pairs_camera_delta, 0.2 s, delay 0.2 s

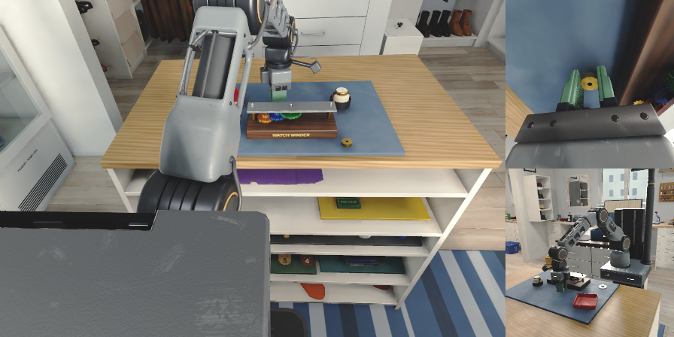R 72 -203 892, 4 73 68, 13 67 -73, 23. Base. Camera 503, -5 -73 -68

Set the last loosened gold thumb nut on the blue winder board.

position x=+1 y=+10 z=+10 rotation rx=+0.0 ry=+0.2 rz=+0.1 grip=-9
